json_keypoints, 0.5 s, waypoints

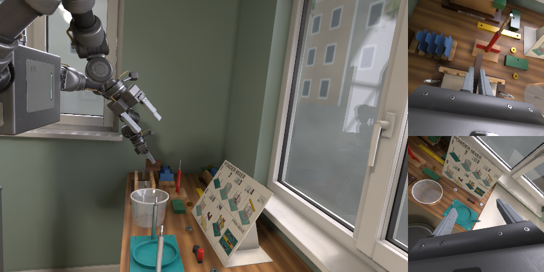R 511 -157 463, 69 16 -71, 65 -58 50, 90. L 522 423 179, 60 7 -80, 12 -99 0, 11. Base. Camera 564 -1027 580, 15 97 -16, 99 -14 10
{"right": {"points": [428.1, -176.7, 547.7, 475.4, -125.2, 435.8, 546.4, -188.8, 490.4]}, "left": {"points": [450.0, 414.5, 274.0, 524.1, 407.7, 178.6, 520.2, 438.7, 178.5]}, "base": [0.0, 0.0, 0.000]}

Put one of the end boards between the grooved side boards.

{"right": {"points": [428.3, -176.7, 547.8, 475.6, -125.1, 435.9, 546.6, -188.7, 490.6]}, "left": {"points": [423.0, 314.1, 255.5, 496.2, 312.5, 159.9, 493.7, 332.8, 159.8]}}
